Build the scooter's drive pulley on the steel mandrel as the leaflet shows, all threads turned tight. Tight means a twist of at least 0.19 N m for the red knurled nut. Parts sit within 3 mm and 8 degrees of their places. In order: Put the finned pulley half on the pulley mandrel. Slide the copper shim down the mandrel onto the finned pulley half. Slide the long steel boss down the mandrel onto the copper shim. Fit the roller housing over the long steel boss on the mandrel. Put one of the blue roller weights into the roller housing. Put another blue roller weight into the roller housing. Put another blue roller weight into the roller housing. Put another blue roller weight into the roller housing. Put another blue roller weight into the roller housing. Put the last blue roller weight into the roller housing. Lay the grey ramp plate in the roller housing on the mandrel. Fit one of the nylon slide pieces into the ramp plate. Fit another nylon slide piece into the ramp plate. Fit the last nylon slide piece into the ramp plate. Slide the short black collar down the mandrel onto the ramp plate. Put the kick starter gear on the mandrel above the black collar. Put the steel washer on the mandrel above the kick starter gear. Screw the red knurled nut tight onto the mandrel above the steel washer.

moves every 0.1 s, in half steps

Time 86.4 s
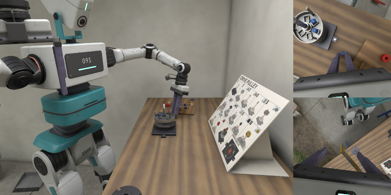C517 R431531355500600501581500558128e367499337 L535607505480598492464500593022e501519565

L500502500505564473500
L500502500504560475500e490492511
L502500501501548480500
L500500500500532487500
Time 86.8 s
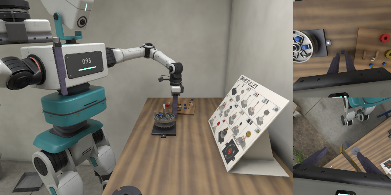C517 R431532355500600501582500558128e367499337 L535607506498600500511500599022e499518567

L500502500499516493500
L500500500
hold
hold
L499508502
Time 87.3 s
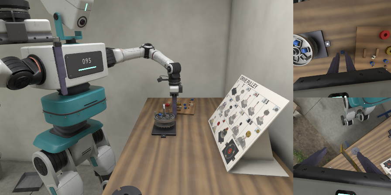C517 R431531355500600501581500558128e367499337 L535607505500600500515500599022e498518568

L496518503499498502500
L497520501
L500518500500498500478
hold
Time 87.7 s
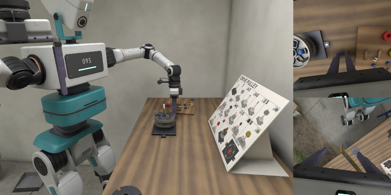C517 R431531355500600501581500558128e367499337 L535611506500600500514500599022e499519567

L500504500
hold
L500498500
L500490500
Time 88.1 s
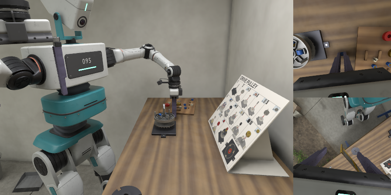C517 R431531355500600501581500558128e367499337 L535611506500600500514500599012e499519567

L500478500
L500456500
L499436497
L494422481500492500500
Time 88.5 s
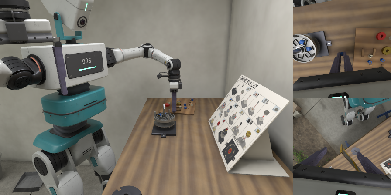C517 R431531355500600501581500558128e367499337 L535602506500600500514500599012e497518569

L488418462500484500500
L479434437502474501500e528464463
L473454418502464501500
L473466409500462500500
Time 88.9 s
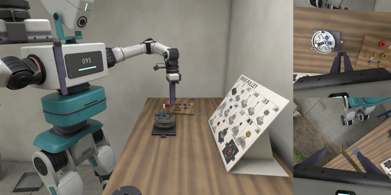C517 R431531355500600501581500558128e367499337 L530586490500600501491499600012e503511562

L472476411497462501500
L475492424497466501500
L480508442499474502500
L490518468499486502500
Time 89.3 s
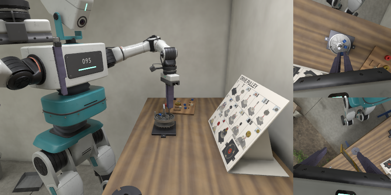C517 R431532355500600501581500558128e367499337 L525586475500600501469499595012e510507548

L497522489
L500514500
hold
hold
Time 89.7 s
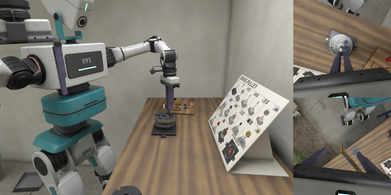C517 R431531355500600501581500558128e367499337 L525588475499600500468500595012e511508547

L500510500500498500500
L499520502
L499526502500498500500
L499528502
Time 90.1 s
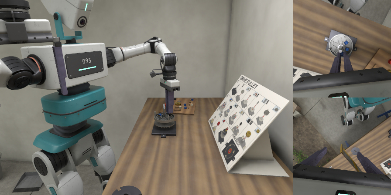C517 R431531355500600501581500558128e367499337 L524592475499600500467500594012e511509547

L500524500499498497500e502502496
L500516500501498498510
L500506500500500500503
hold
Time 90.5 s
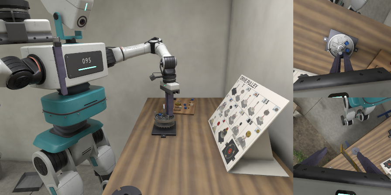C517 R431531355500600501581500558128e367499337 L524595475500600500466500594012e511510546

hold
L500500500
hold
hold
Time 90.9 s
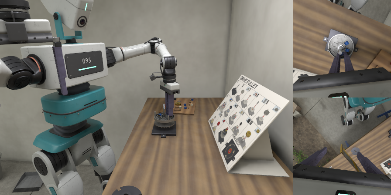C517 R431531355500600501581500558128e367499337 L524595475500600500466500594015e511510547

hold
hold
L500488500
L500472500
L500448500
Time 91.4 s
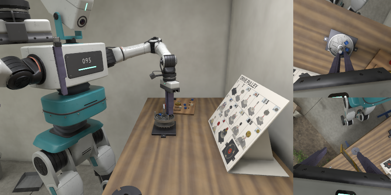C517 R431531355500600501581500558128e367499337 L525593475500600500466500594015e511509547

L504436509501502498500
L520458540503510490500
L539494572507516483510
L549520589507520479500e463520566
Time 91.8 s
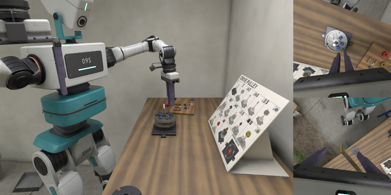C517 R431532355500600501581499558128e367499337 L529584483507600502472500596015e507508555

L549530591506522476500e455524569
L548532590506522476500
L548534590504522475500
L548536593504520475500
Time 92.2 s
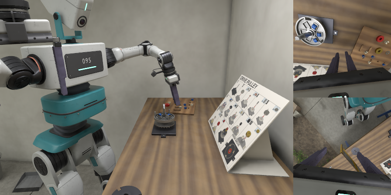C517 R431532355500600501581499558128e367499337 L540591503526597502489501599025e495516571

L548534593504520475500
L549532591501522476500
L548532590500522475500
L543530581499518477500
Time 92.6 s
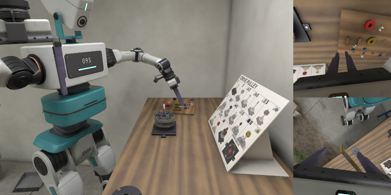C517 R431531355500600501581499558128e367499337 L551599524543590497506500600025e476527584

L537524567499516481500
L527516548500512487500e457522514
L516510531500506491500e474516507
L507504513
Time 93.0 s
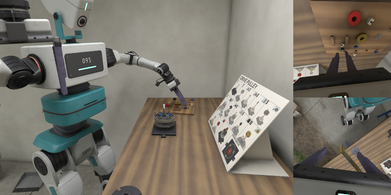C517 R431531355500600501581499558128e367499337 L556603535552585492515500599025e465531588

hold
hold
L500500500
L500502500
L500508500
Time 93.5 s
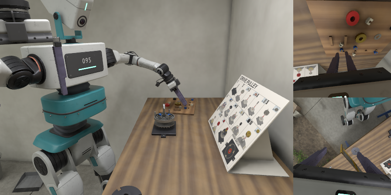C517 R431531355500600501581500558128e367499337 L557603536552585492515500599025e465531588

L500514500
L500520500e510486498
L500524500
L500520500
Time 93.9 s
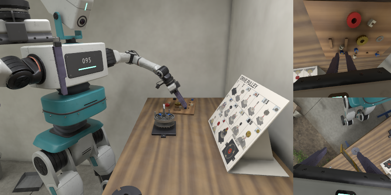C517 R431531355500600501581500558128e367499337 L557607536552585492515500599025e467529588

L500516500500500500482
hold
hold
hold
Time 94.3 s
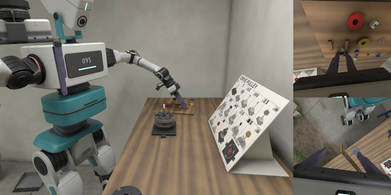C517 R431531355500600501581500558128e367499337 L557609536552585492515500599025e468528588

hold
hold
L500498500
L500488500
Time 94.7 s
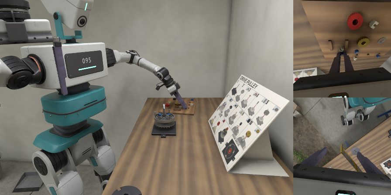C517 R431531355500600501581500558128e367499337 L557609536552585492515500599015e468528588

L497478496500498504500
L491476482501492519500
L483480468504484536500
L477490458505480547500
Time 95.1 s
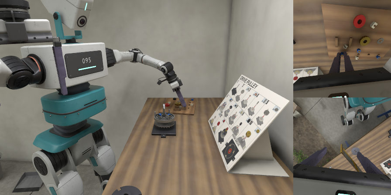C517 R431531355500600501581500558128e367499337 L555605532540591496508501600015e474526585

L473502452504478554500
L471508451501478555500
L471508451497478553500
L471506451495478554500
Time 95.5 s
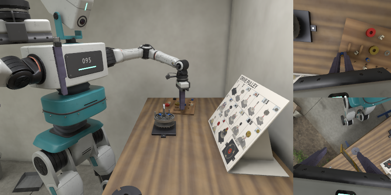C517 R431531355500600501581500558128e367499337 L548606520496600500489500599015e495520571

L471508451493478553500
L471508451489478551500
L471508451487476552500
L473508452485476551500
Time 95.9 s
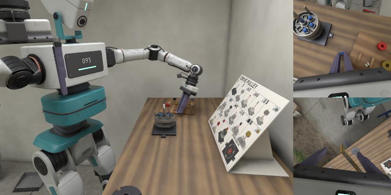C517 R431531355500600501581500558128e367499337 L542607509457590488472500596015e508521555

L477512454485478546500
L484518471490486528500
L492522489495494513510
L499514497498498504507
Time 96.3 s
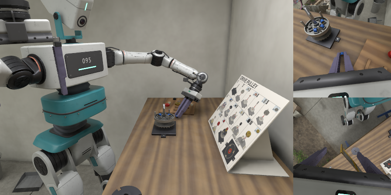C517 R431531355500600501581500558128e367499337 L538611504442578478464500593015e513528545

L500504500
hold
L502498501
L502490501
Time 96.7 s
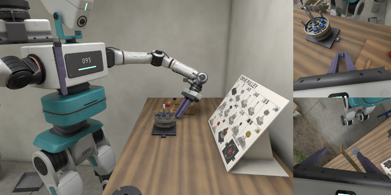C517 R431531355500600501581500558128e367499337 L539611504443579478464500593022e513529545

L500480500501496498500
L500474500505476491500
L502474501508456484500
Re500500500 L501484503513444480500e447466588
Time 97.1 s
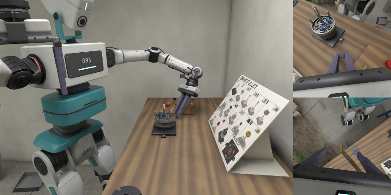C517 R431531355500600501581500558128e367499337 L539606504456585470443500582022e508524555

L500496500517438480500
L502502496518434482500
L501502498522434484500
L501502498524434488500
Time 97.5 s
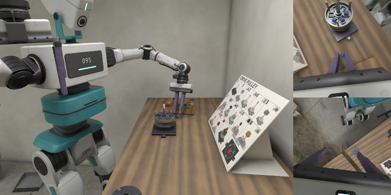C517 R431531355500600501581500558128e367499337 L539606504484594470411500545022e496521570

L501502498525434491500
L501504498526434493500
L502504501527434496500
L502502501527436500500
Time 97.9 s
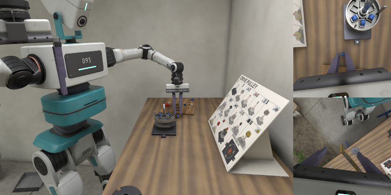C517 R431531355500600501581500558128e367499337 L539607504500599486400500497022e495520572

L501502498526438502500e536484462
L501502498521450504500
L500502500513464505500
L499502502507480504500
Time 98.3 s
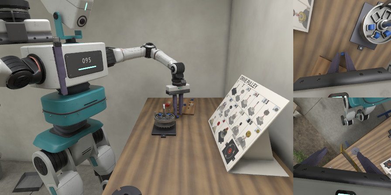C517 R431531355500600501581500558128e367499337 L540607503500600499407500464022e501517565

hold
hold
L497508501500500500500
L496518503500498500500
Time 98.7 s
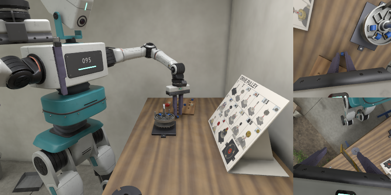C517 R431531355500600501581500558128e367499337 L539608504500600500407500463022e501517564

L497520501
L500516500
L500510500
hold
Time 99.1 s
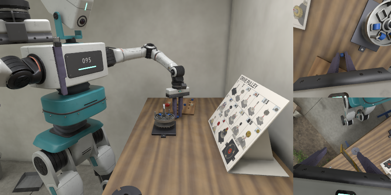C517 R431531355500600501581500558128e367499337 L539611504500600500407500462022e502518564

hold
L500500500500498500478
hold
L500500500500500500500
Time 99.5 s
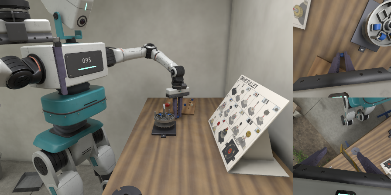C517 R431531355500600501581500558128e367499337 L539611504500600500408500462013e502518564

hold
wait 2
L500498500
L500488500
L500472500
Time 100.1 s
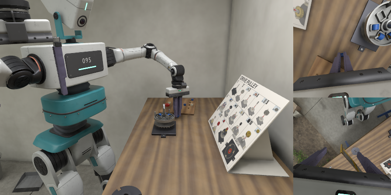C517 R431531355500600501581500558128e367499337 L539609504500600500408500462012e502518564

L500446500
L499424497e492482507
L491414479500492500500e500474496
L483416459500484500500e507468486
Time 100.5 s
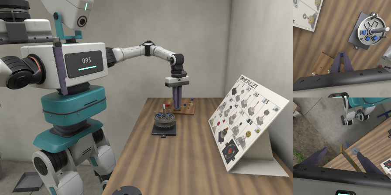C517 R431531355500600501581500558128e367499337 L538593501500600500409500458012e500514566

L472430433502476501500e523466465
L463446415502468501500
L460454407500466500500
L460456407499464502500
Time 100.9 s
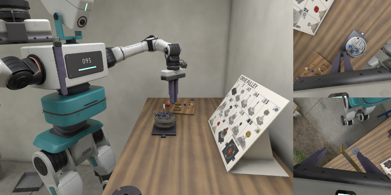C517 R431531355500600501581500558128e367499337 L530580482500600501422501438012e506507555

L460464407499464502500
L462478413497468501500e525466427
L475522444498480499500
L491560479498490499500
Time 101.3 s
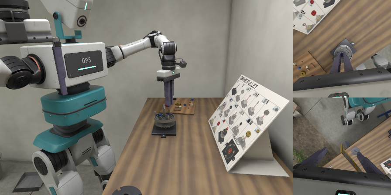C517 R431532355500600501581499558128e367498337 L523581467500600501435501424012e512501541

L499562497
L502538501
L500516500
hold
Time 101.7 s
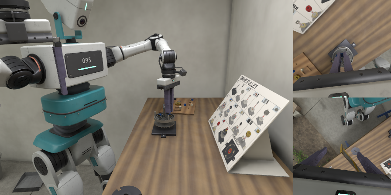C517 R431531355500600501581500558128e367499337 L523588467500600500436500423012e513505540

hold
L501510503
L501520503
L500526500
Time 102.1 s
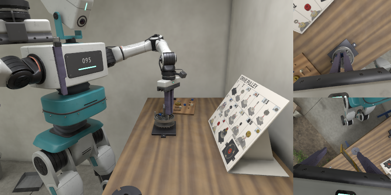C517 R431531355500600501581500558128e367499337 L523590467500600500436500423012e513506540

L500528500
L500524500
L500516500500502500510
L500508500500502500503
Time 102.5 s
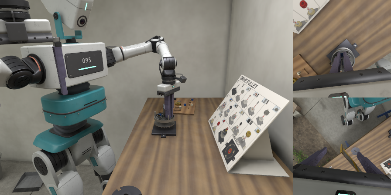C517 R431531355500600501581500558128e367499337 L523595467500600500435500424012e514508539

hold
hold
hold
hold
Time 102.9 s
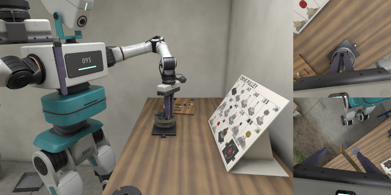C517 R431531355500600501581500558128e367499337 L523596467500600500435500424015e514508539

hold
hold
hold
hold
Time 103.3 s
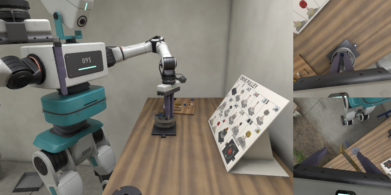C517 R431531355500600501581500558128e367499337 L523595467500600500435500424015e514508539

hold
hold
L500486500
L500470500
L500444500
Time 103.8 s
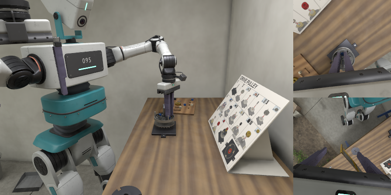C517 R431531355500600501581500558128e367499337 L523592467500600500435500424015e514507540

L500422504500498500500e487466511
L509416523497494496500
L519428546495488493510
L531470575491482491500
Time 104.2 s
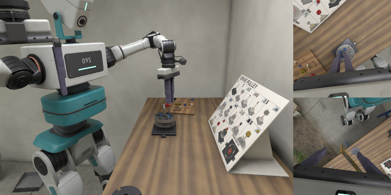C517 R431532355500600501581499558128e367499337 L525575472503600498439500421015e509502548

L540514593491478486500
L543536599492476485500
L543540599492476485500
L541540598493476483500
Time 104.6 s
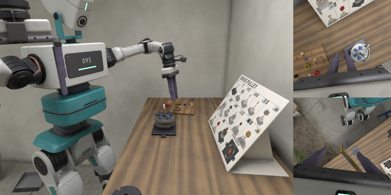C517 R431531355500600501581499558128e367499337 L533580491513599492452500412025e496513569

L540538600493474483500
L543538599494474481500
L543538599494476481500
L541538598496476482500e422546541
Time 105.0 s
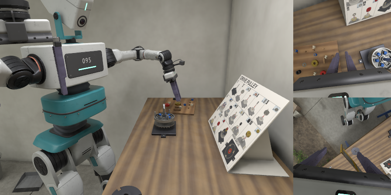C517 R431531355500600501581499558128e367499337 L544589516530595490472499404025e479524583

L543538599497476480500e427544532
L543538599499476481500e436536523
L541538598499474481500e443526518
L539534590499476481500e456520511
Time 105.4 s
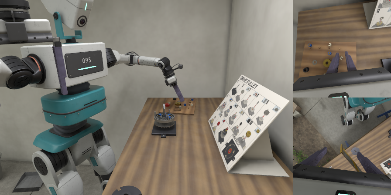C517 R431531355500600501581499558128e367499337 L552597535543590494488500401025e465533588

L534530578501480485500e467516507
L523522555501486489500
L514512534501492494500
L505506516502496496500
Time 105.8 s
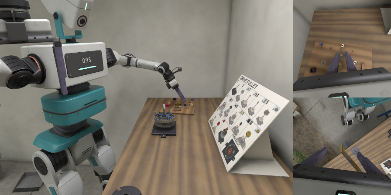C517 R431531355500600501581500558128e367498337 L558603551552585501502500400025e460535589

hold
hold
hold
L500506500
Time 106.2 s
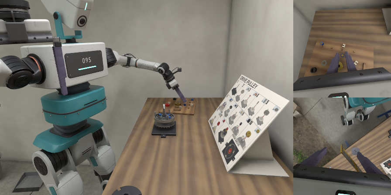C517 R431531355500600501581500558128e367499337 L559603551553585501502500400025e460535589

L502514501
L502520501e509486500
L501524498e508482502
L501520498e509486500
